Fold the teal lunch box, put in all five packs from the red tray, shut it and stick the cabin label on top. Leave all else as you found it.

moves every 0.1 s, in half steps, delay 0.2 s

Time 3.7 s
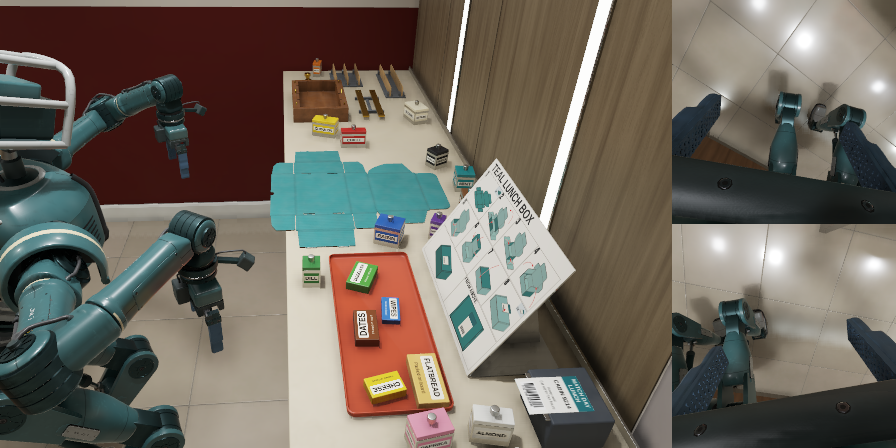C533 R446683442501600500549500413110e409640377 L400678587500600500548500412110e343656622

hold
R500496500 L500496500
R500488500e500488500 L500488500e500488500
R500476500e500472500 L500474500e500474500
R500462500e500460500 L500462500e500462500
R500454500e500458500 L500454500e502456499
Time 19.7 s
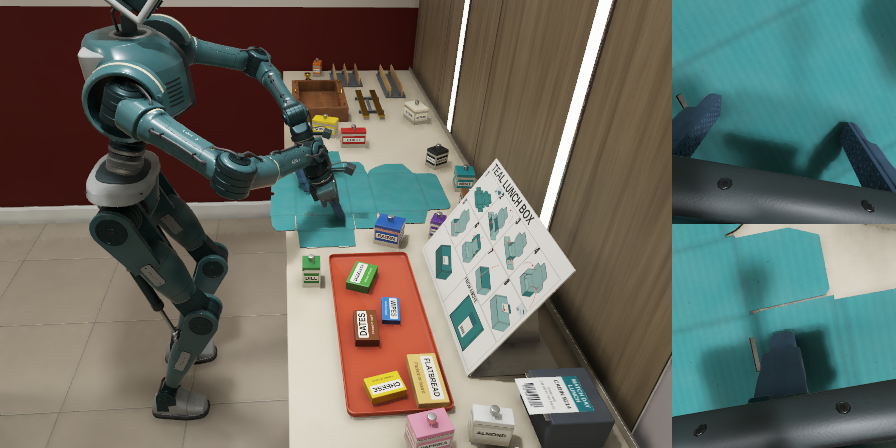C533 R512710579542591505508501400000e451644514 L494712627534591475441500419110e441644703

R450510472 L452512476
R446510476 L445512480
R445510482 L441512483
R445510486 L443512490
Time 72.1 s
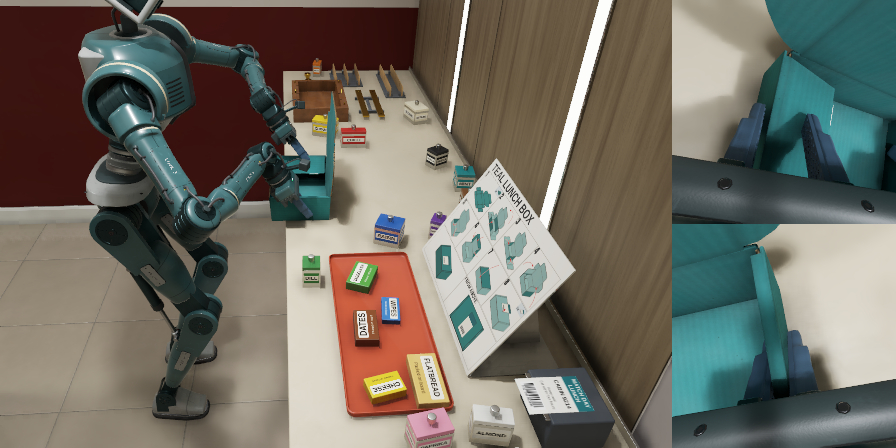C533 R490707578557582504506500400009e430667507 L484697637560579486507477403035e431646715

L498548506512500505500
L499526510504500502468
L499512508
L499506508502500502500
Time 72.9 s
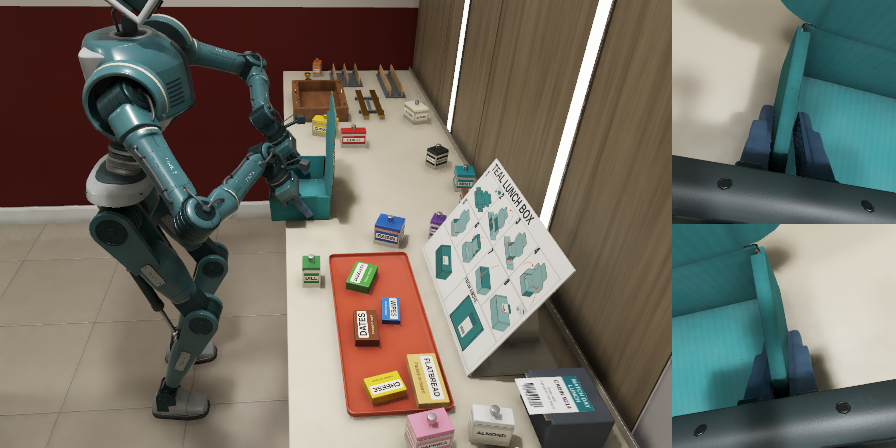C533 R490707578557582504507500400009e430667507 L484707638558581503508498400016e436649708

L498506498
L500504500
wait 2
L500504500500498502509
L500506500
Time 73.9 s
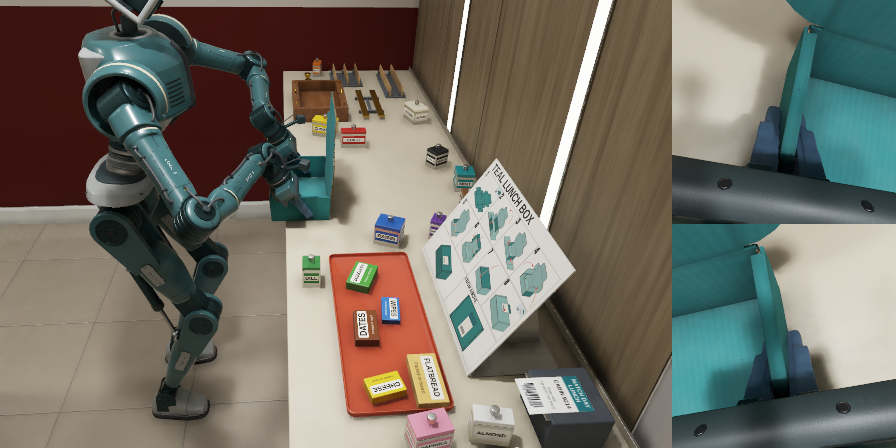C533 R490707578557582504507500400009e430667507 L484707639558581505508500400010e436649707

hold
L500518500500500500514
L500520500500500500506
L500522500
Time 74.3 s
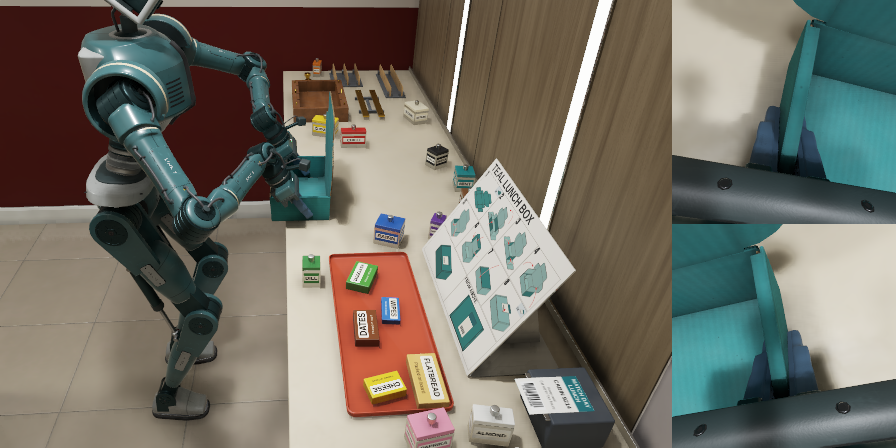C533 R490707578557582504507500400009e430667507 L484709639557582504508500400014e436649707

L502526502500498498497
L502532502
L502536502
L502540502504500496497
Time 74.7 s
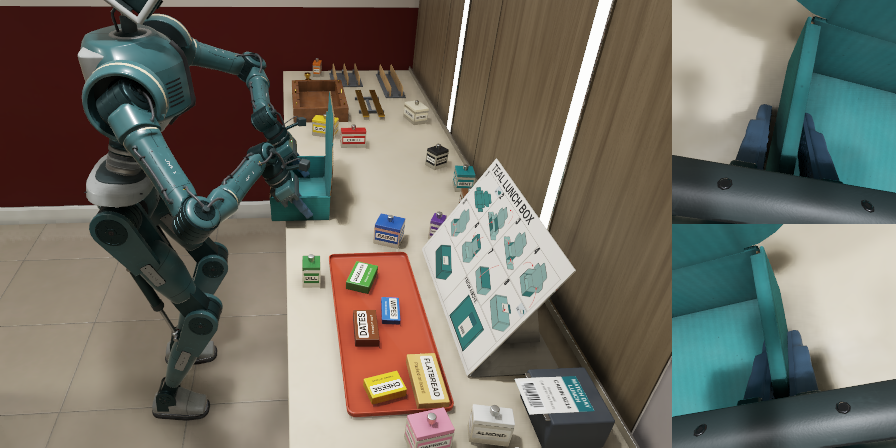C533 R490707578557582504507500400009e430667507 L484709638556583503507499400022e436649707

hold
L502536504502498496497
L504524504e500506496
L504510504
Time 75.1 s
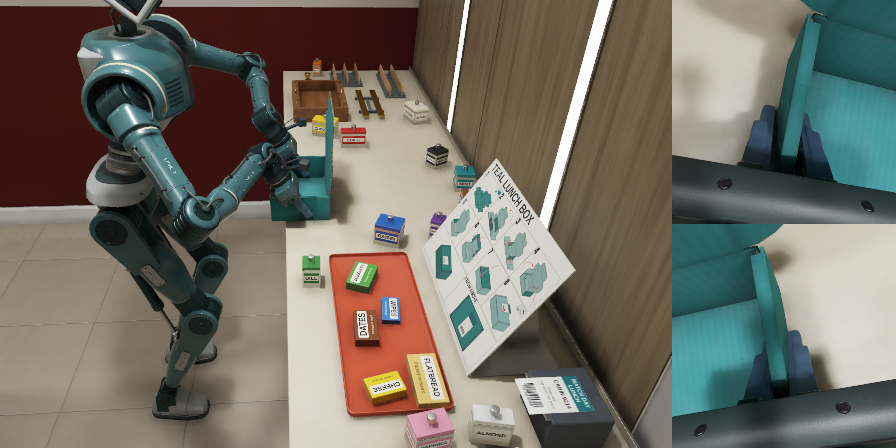C533 R490707578557582504507500400009e430667507 L483710638555583503507499400015e436650707

L504508504
L504508502503498492500
hold
hold
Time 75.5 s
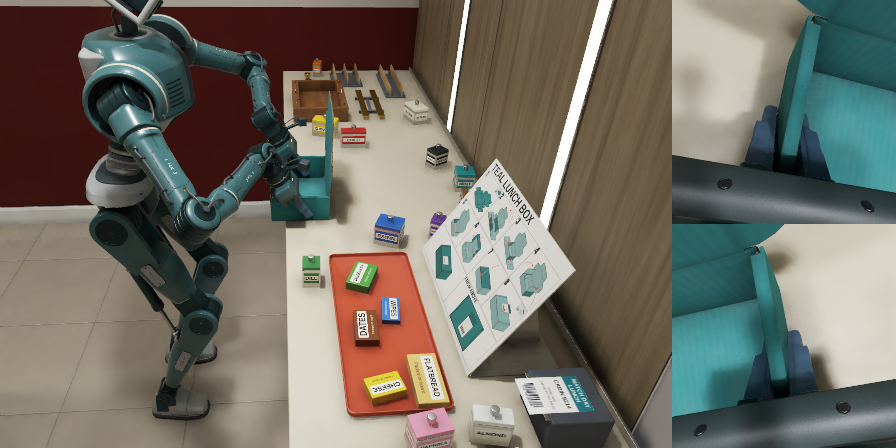C533 R490707578557582504507500400009e430667507 L484709638555583503507499400015e436649707

R500506502500498498507 L502506502500500496497
R502502502 L504502502
R512492503 L512492503502500498497
R524482504 L524484504
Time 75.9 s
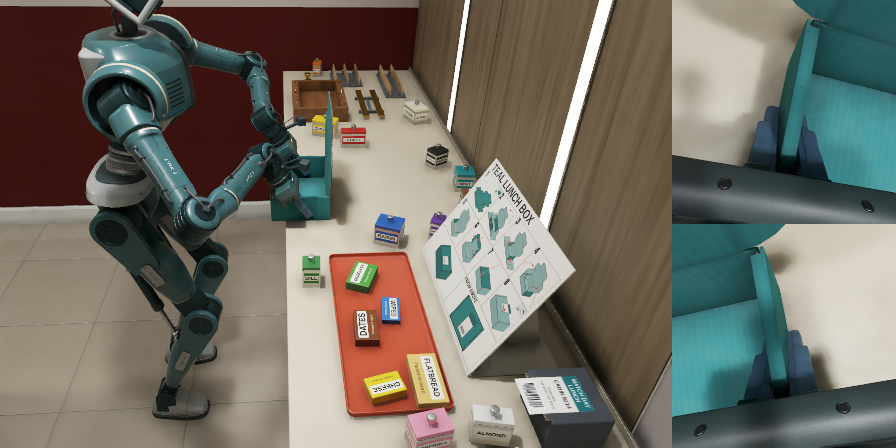C533 R490707578557582504507500400009e430667507 L484709638557582504508499400012e436649707

R534486505 L536486503500500498497
R540496505e519490511 L542494503
R544500505e521490514 L546498504
R544500505 L546500502500498500500
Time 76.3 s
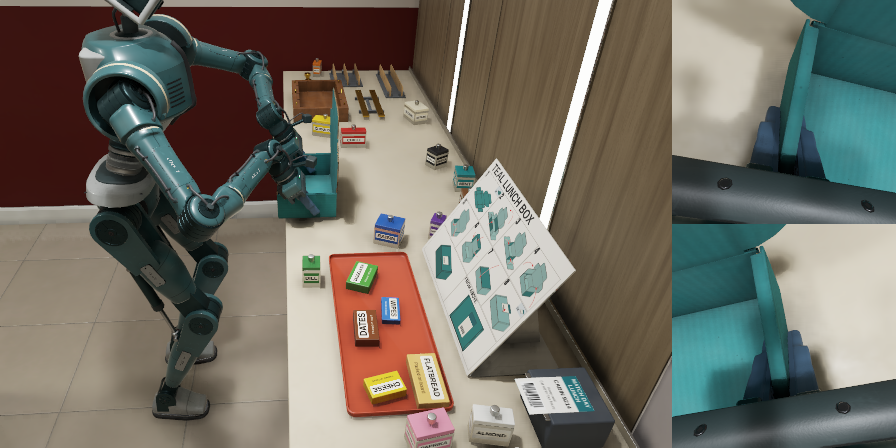C533 R496705579557582504507500400009e432666508 L489707639557582504507500400009e437647707

R544500505 L544500501
R540500505 L542500503
R534502505 L536502503e511492489
R526508504 L528506502
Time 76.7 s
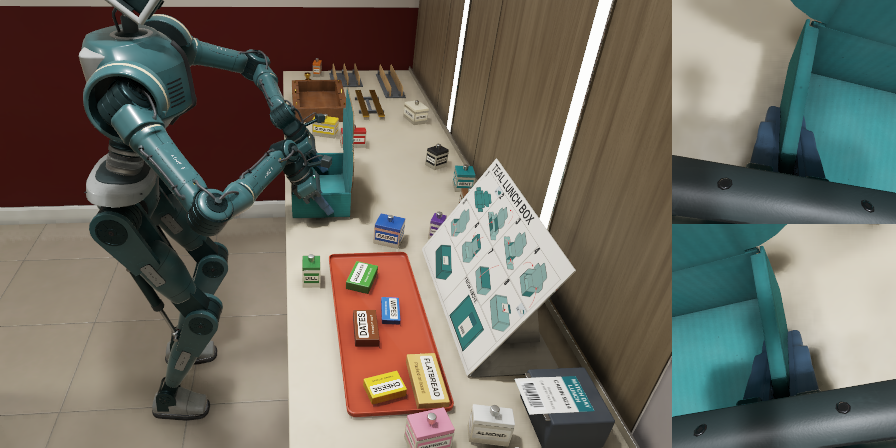C533 R505705579557582504507500400009e436665511 L499706640557582504507500400009e439646705

R514514503 L516512501
R504516502 L504516500
R498512502 L500512500
hold
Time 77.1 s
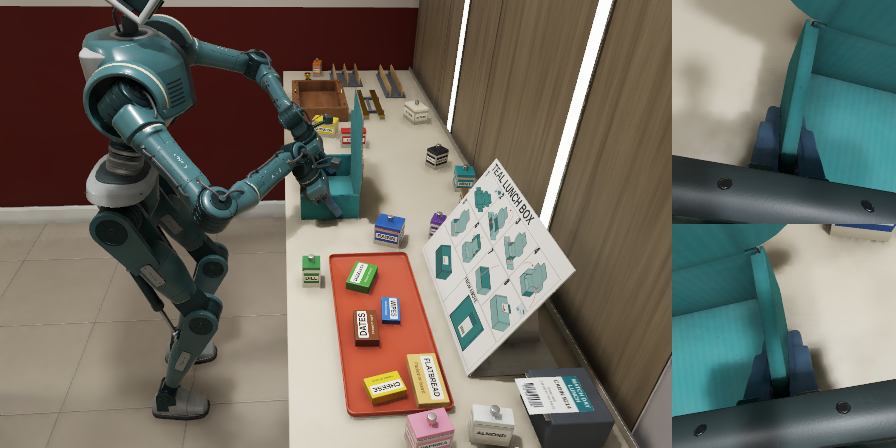C533 R510707580557582504507500400009e438665514 L504708640557582504507500400009e440646703

hold
R498506502500500498531 L500506500500498498531
hold
hold
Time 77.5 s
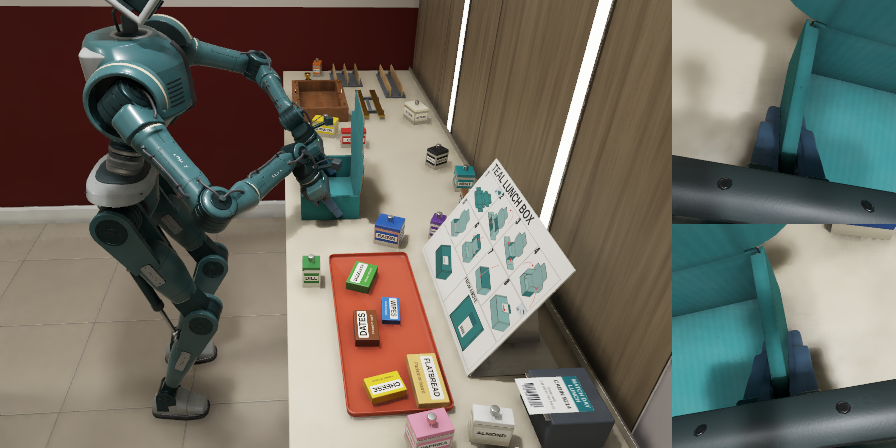C533 R510707580557582504507500400011e438665514 L504709640557582504507500400009e440646703

hold
hold
hold
R490498499 L492496499
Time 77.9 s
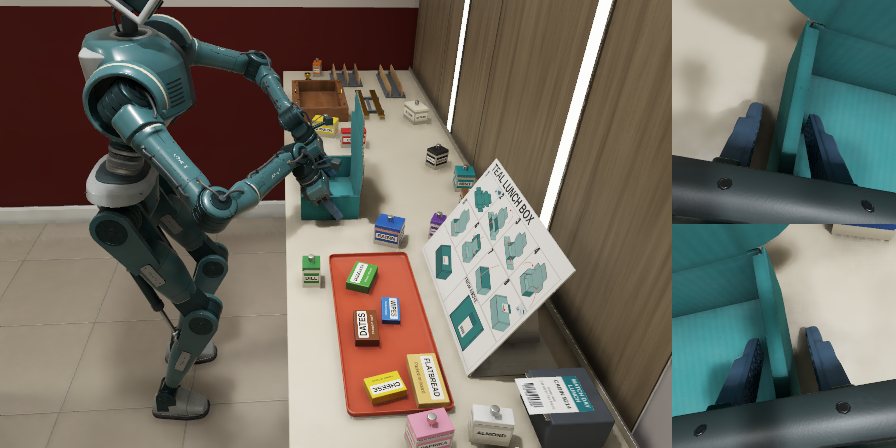C533 R510707580557582504507500400040e438665514 L504709640557582504508500400040e440646703

R478480498 L480478498
R466454497 L466456499
R454432495 L454438498500500500500
R447418488500500500500e500470470 L446422500e496464526
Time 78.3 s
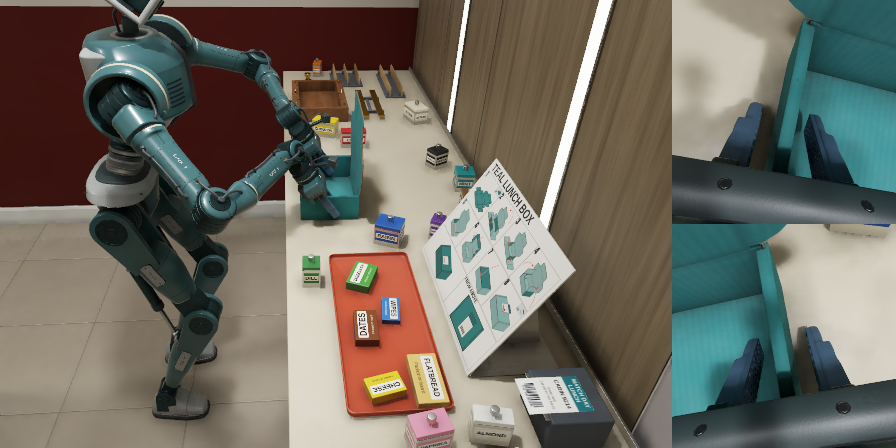C533 R507704580557582504507500400040e438665513 L501705640557582504508500400040e440646703

R442406475 L439408509e494454530
R456414445 L447416540
R483438404 L469440586
R495462375504512504503 L469464614501500508492
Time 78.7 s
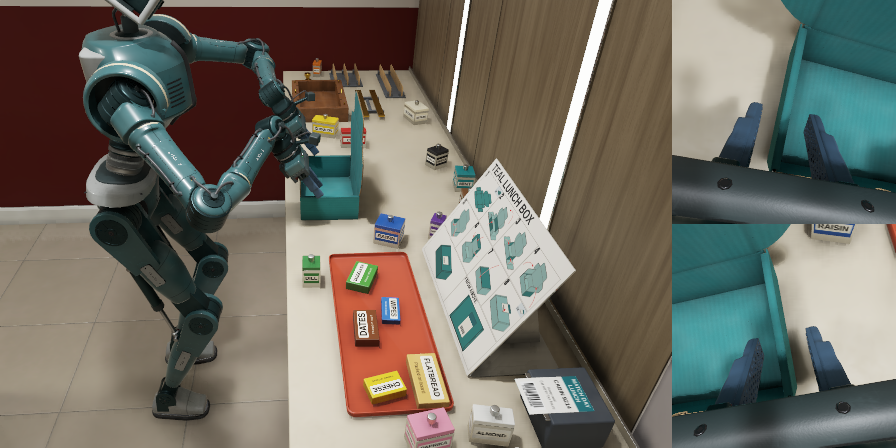C533 R495686576558582505508500400040e437659507 L489688641558582504507499400040e439639709

R488484363509532509500 L447480614498500522500
R478496362513548513504 L420490604498500532482e402460573
R472502362517558515500 L402496597497500540500
R470504363517562515503 L395498592497500544487
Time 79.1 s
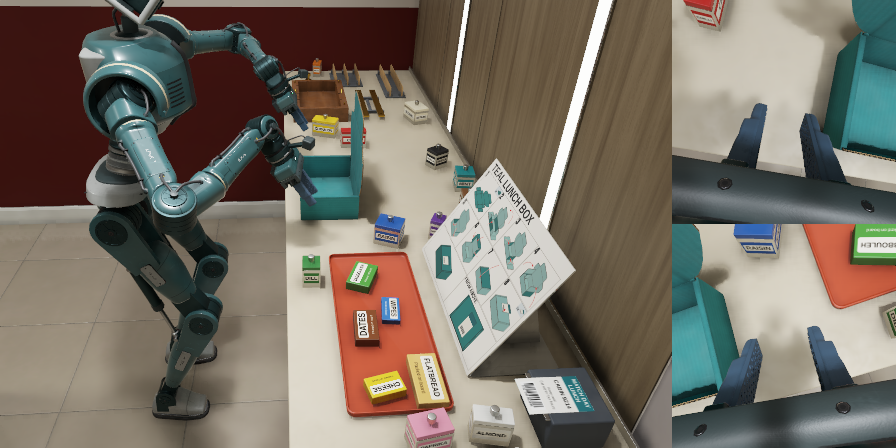C533 R492679549554584500492505400047e425649489 L480680664549587503507500400028e423631727

R468506365517562515500 L395498590497500544500
R468506363517562515504 L393498592498500546487
R466504365517562515500 L391498590498500546500
R466504365517562515504 L416498570497500536500
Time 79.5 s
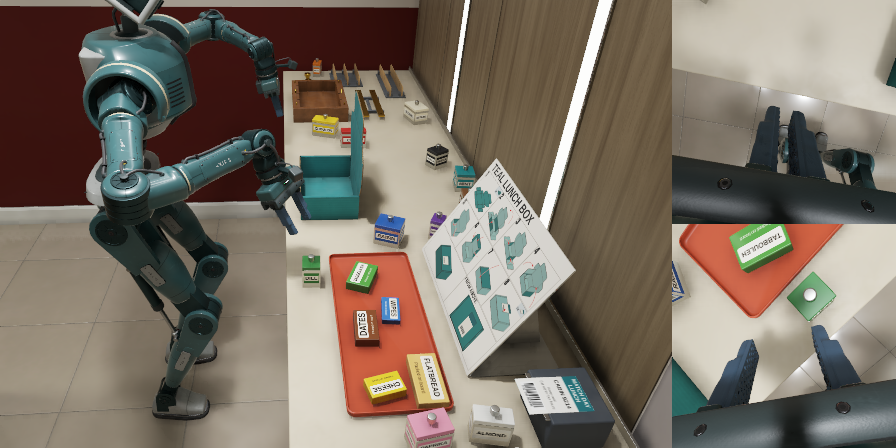C533 R486680519542590490448515416054e408635477 L457679684520598501507499400006e400624739

R466504367517560517500 L459500533
R468504365517562517504
R468506369517562515500 L500500500
R468504371517560515504 L500500500
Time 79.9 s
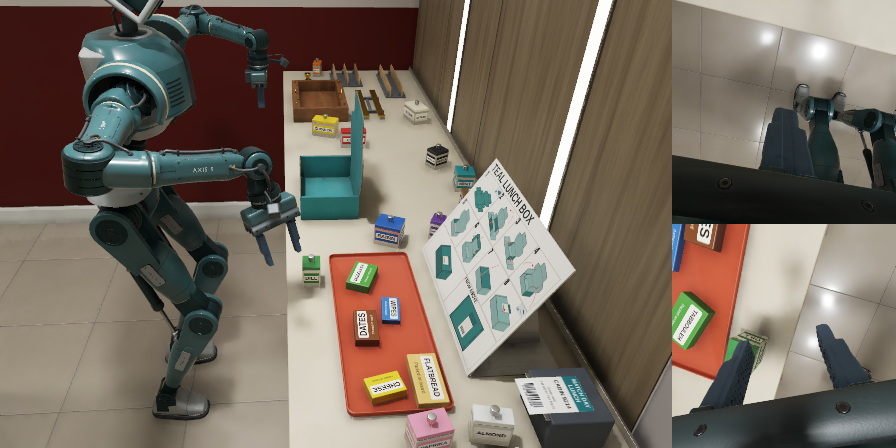C533 R478680490525596487414515451062e396618473 L443679696501600499507499400000e384621742

R466502369517562517500
R468504371515562517504
R470504373515560515500
R475502402513548511500
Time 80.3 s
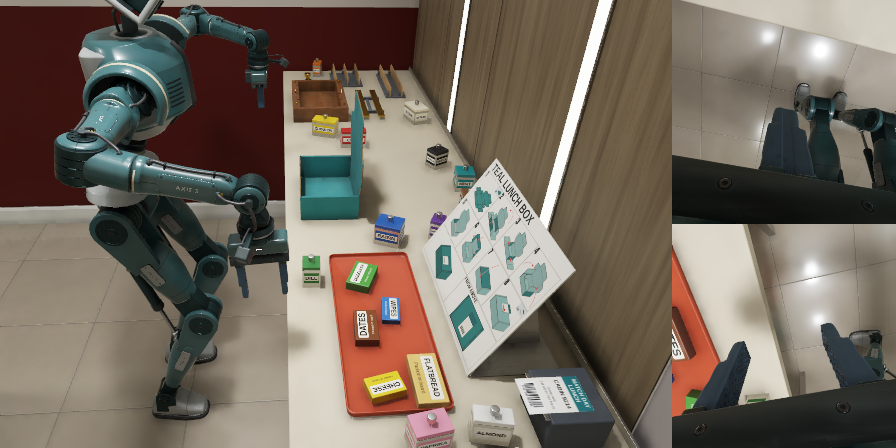C533 R471681462508599494400508497070e393613473 L443679695501600500507500400000e384621742

R488502453506522506500
hold
hold
hold
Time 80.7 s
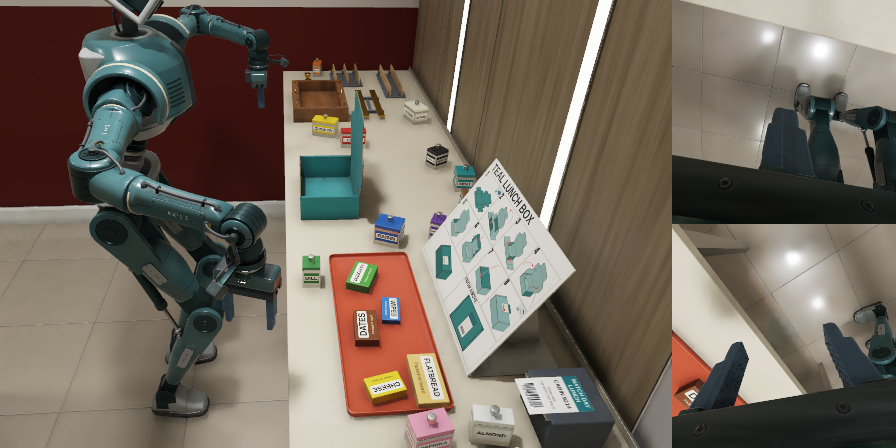C533 R467682445500600501403500524070e398621473 L443679695501600500507500400000e384621742

R500502500
hold
B502497503
B504492509
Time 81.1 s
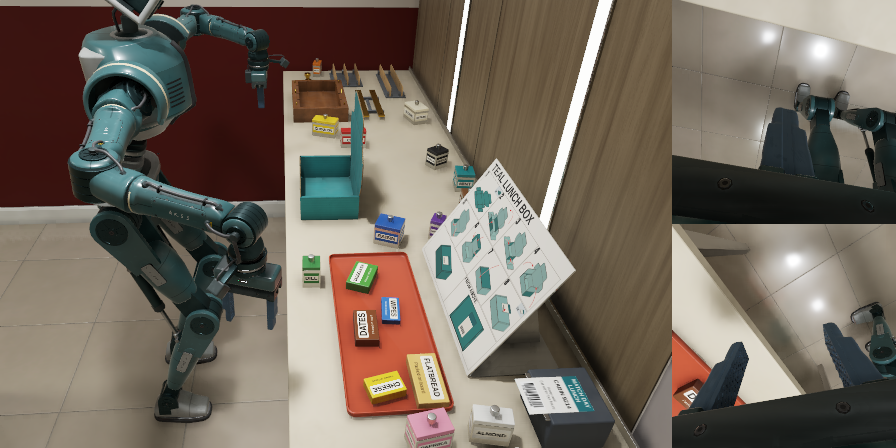C533 R467682445500600500403500524070e398621473 L443679695501600500507500400000e384621742

B507486516
B510480522
B513475527
B515471531
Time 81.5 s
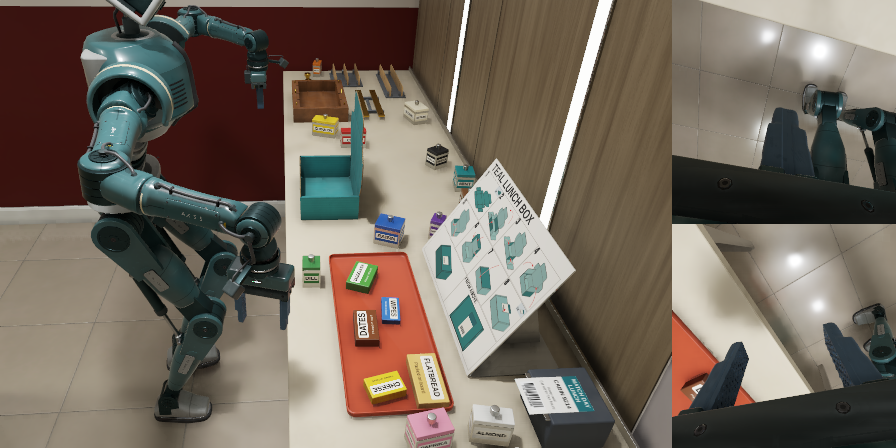C533 R475682445500600500402500520070e403621471 L442679694501600500511500401000e383621739

B517469534
B518467536
B518466538
B518465538
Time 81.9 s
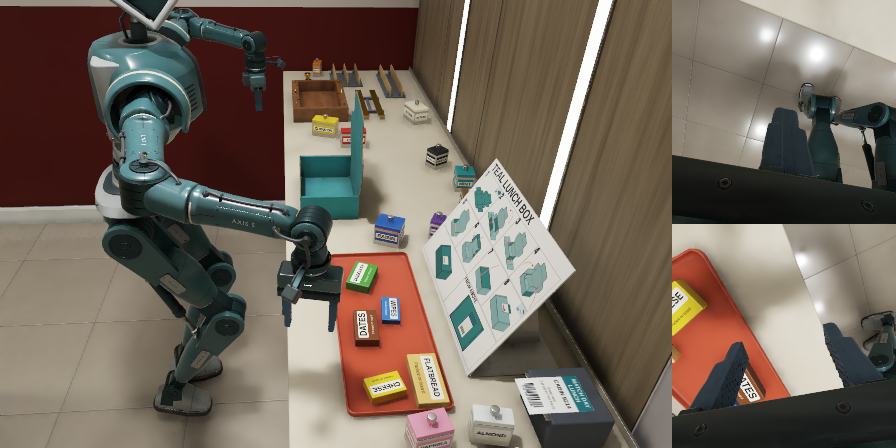C533 R498682443500600500401500511070e423621463 L442679688501600500520500402000e378621728

B517466537
B516469534
B515472531
B513475527
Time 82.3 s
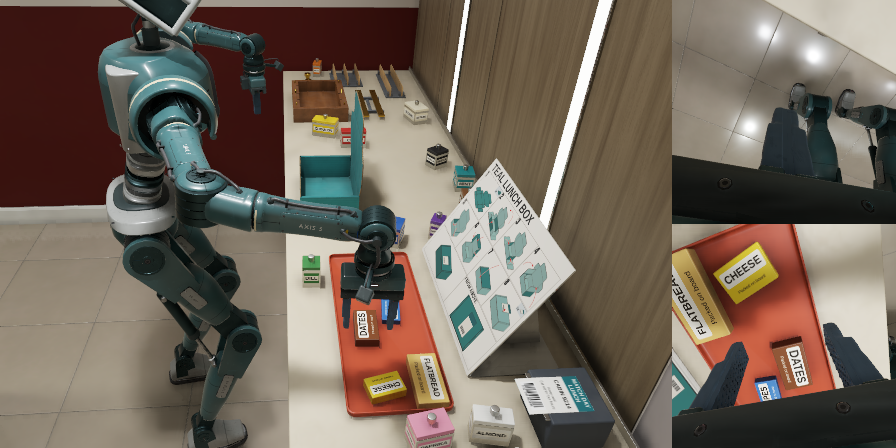C533 R525682445500600500400500499070e448621456 L441679682501600500531500405000e373621714

B510480522
B507486516
B505491510
hold
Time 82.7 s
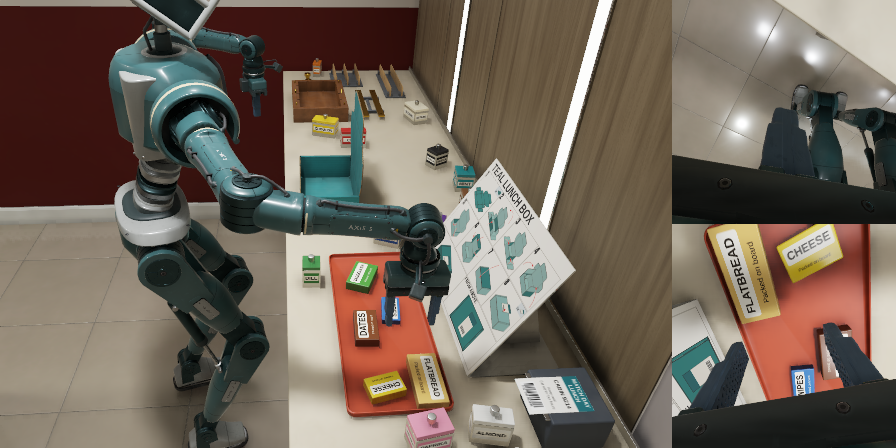C533 R543682447500600500400500492070e467621452 L441678677501600500539500408000e371621703

hold
hold
hold
hold
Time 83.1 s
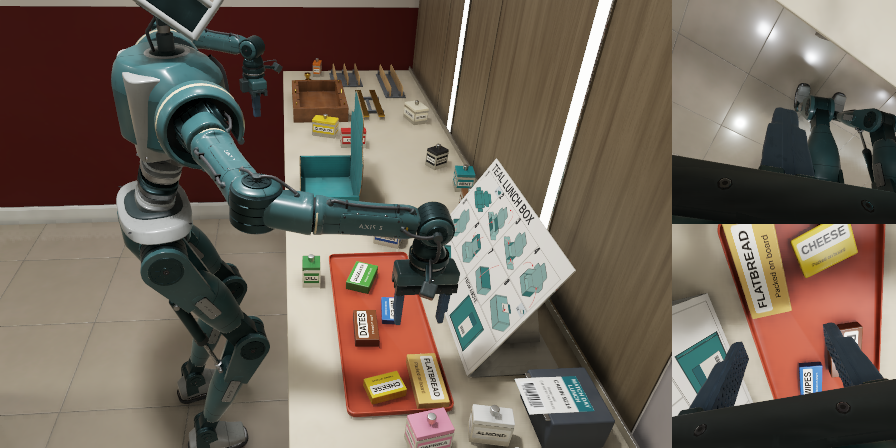C533 R546682448500600500400500490070e471621452 L441679677501600500540500408000e371621701

hold
hold
R516546474500502500500
R531592453
R529608458502502501500
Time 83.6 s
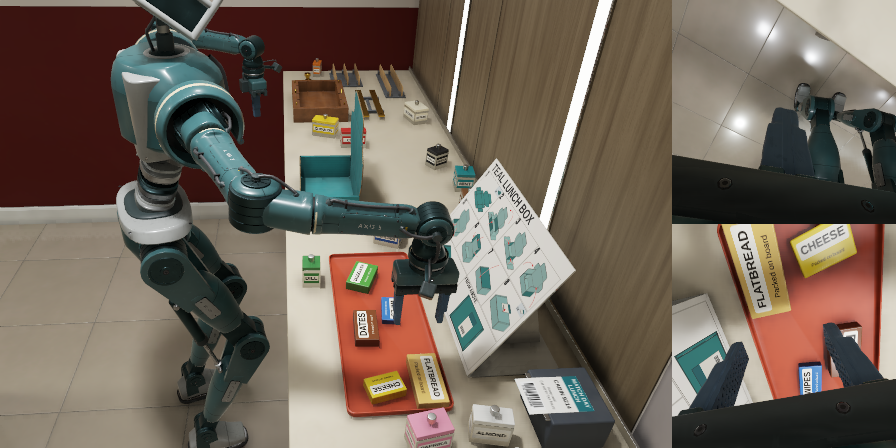C533 R546682448500600500400500490070e471621452 L441679677501600500540500408000e371621701

R520594474500502500500
R507572488
R503552497498500499460
R501528498498500499460
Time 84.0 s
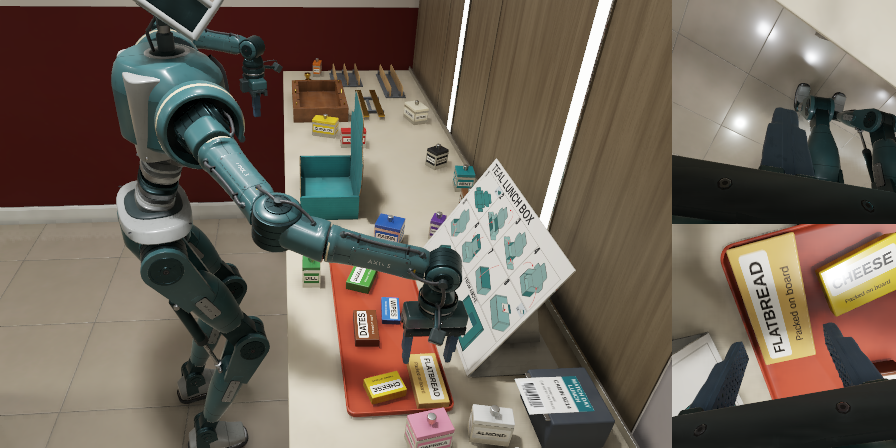C533 R551702440500600501400500493070e480636459 L441679677501600500540500408000e371621701

R501508498498500499460
R498504499500500500460
R500504500500500500490
R500504500499500502490
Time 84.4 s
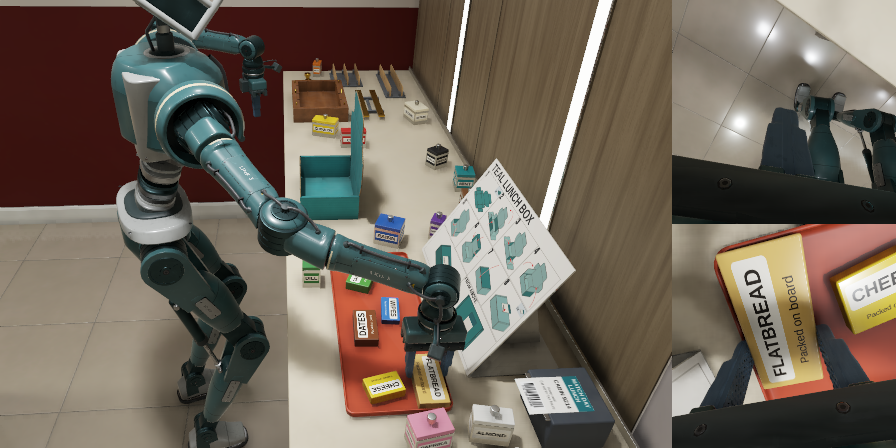C533 R552708439500600500400500493057e481639461 L441679677501600500540500408000e371621701

R500504500500500500490
R500504500500500500500
hold
hold
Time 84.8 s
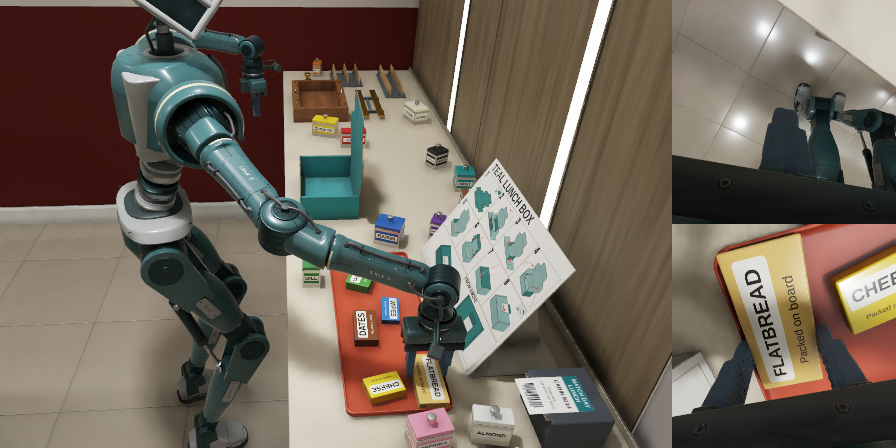C533 R552708439501600500400501493056e481639461 L441679677501600500540500408000e371621701

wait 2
R500446500
R500390504
R491370520500494500500
R478390545500486500500
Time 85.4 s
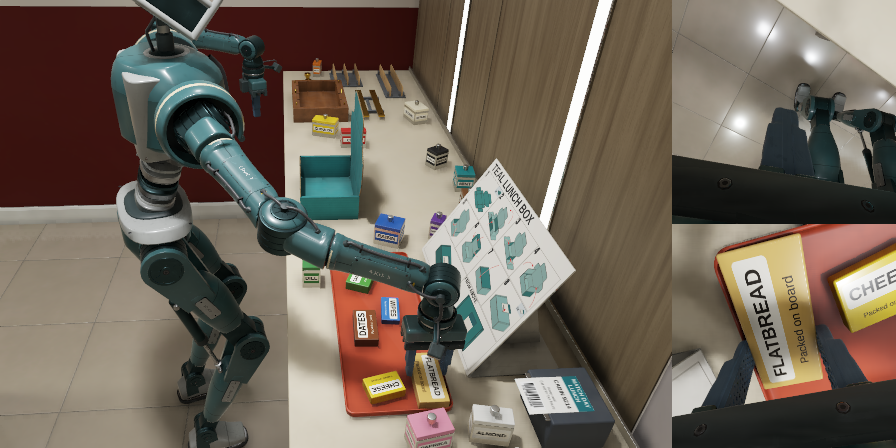C533 R552705439500600500400500493056e480638460 L441679677500600500540500408000e371621701

R464432578500474500500
R449474609502466501500
R440496624503462503500
R439500626504460502500e472450490
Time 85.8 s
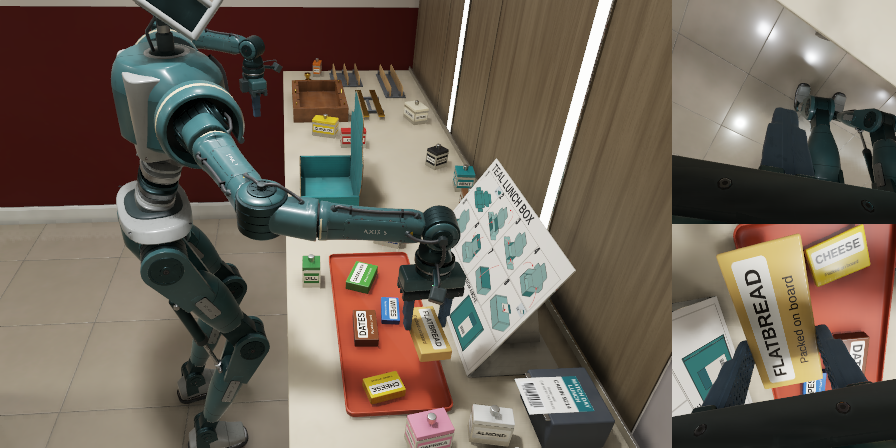C533 R548682449501600499402501482056e472623453 L441679677501600500540500408000e371621701

R439502626504460502500e483474495
R441502625504462502500
R442502623502462501500
R443500626502460501500
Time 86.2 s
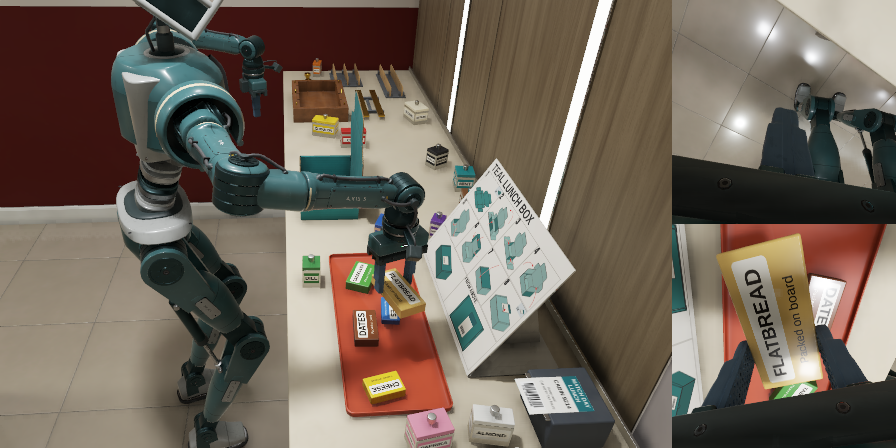C533 R535681476500600499411500454056e466611450 L441679677500600500540500408000e371621701

R443498626502460501500
R443500626502460501500
R444500624502460501500
R444500624500462500500
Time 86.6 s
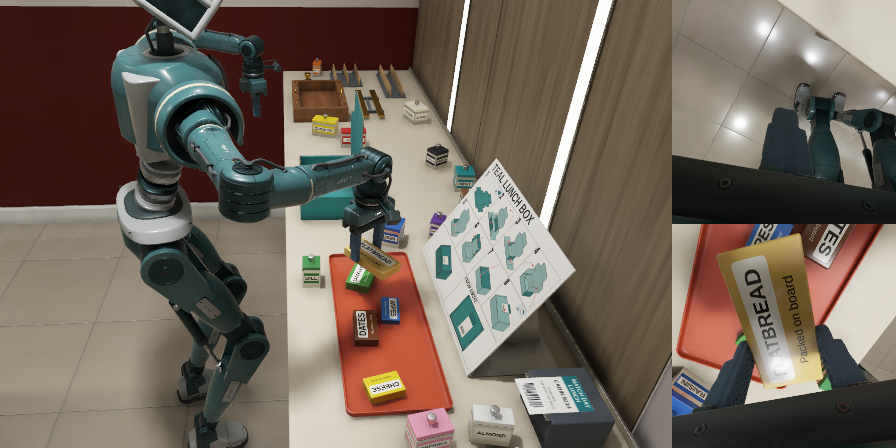C533 R522681503500600500428500430056e469617451 L441679677501600500540500408000e371621701

R444500624500462500500e568602569
R442500623502462501500e572582586
R442498623502462501500e577550594
R445500627502460501500e582522603
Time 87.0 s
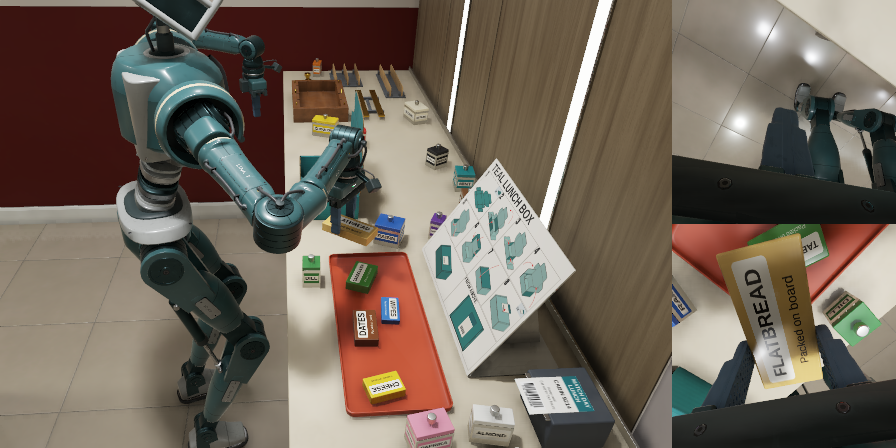C533 R509682530500600500452500412056e481639461 L441679677501600500540500408000e371621701

R458502628500462500500e583500616
R472506630502468501500e575480624
R489510630502472501500e560480624
R503512634502474501500e543490632
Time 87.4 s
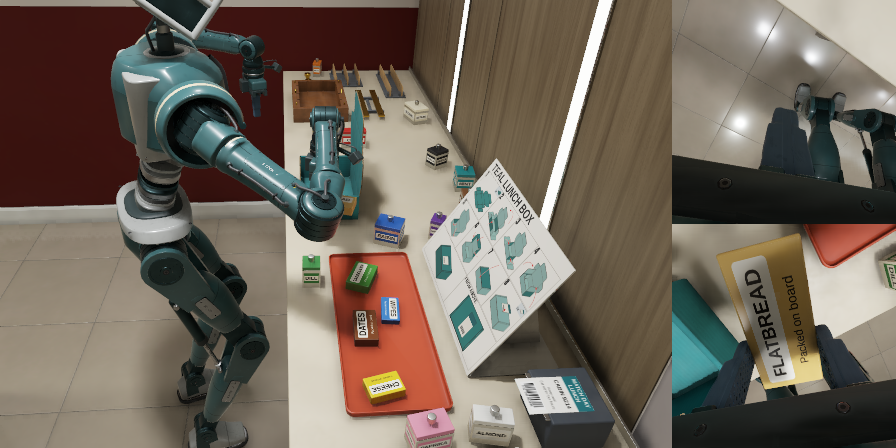C533 R498682557500600499479499402056e499645485 L441679677501600500540500408000e371621701

R509514635502476501500e529486630
R511514627502478501500e516484620
R507508579503486499500
R503504528
